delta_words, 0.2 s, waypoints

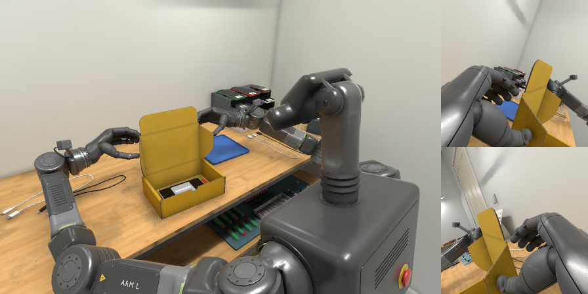R -49 378 844, -56 30 -77, -79 -49 38, 53, tips 15 13 125, 21 81 125, 4 81 125, -12 82 122, -28 83 109. L -245 380 709, 92 30 24, 8 48 -87, 53, tips 15 -13 125, 21 -81 125, 4 -81 126, -13 -81 122, -27 -84 109. Base. Camera 1384, 1 47 88, 100 -3 0

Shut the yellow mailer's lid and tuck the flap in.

R left 9 near 13 tipaway 0 close 1t500500500i500500500m500500500r500501500 L right 15 up 1 away 4 tipleft 1 close 1t500500500m500500500l500500500 B500500500
